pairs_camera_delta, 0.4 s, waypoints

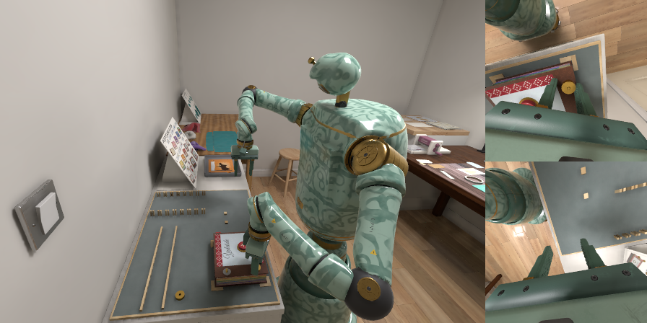R 3 48 1066, -5 91 42, -99 1 -14, 54. L 43 316 740, -5 91 41, -34 38 -86, 34. Base. Camera 1462, 5 -91 -42

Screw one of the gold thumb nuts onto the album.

R: position x=+0 y=+0 z=+0 | L: position x=+1 y=+0 z=+0 rotation rx=+2.7 ry=-49.5 rz=-22.9 | base forward=+0 left=+0 turn_left=+0.0
